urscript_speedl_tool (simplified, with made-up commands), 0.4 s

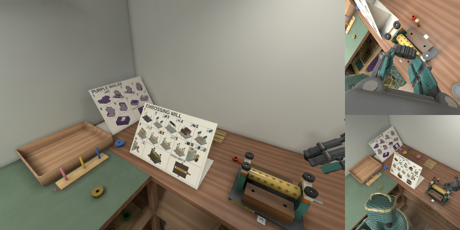R 444 332 331, -46 84 30, 87 49 -5, 43. Base. Camera 599, 0 47 88, 100 0 0

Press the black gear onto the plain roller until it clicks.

speedl(in_tool([-0.119, 0.193, -0.009, -0.07, 0.05, -0.97]), a=5)
rq_move(178)
set_base([0.000, 0.000, 0.000])
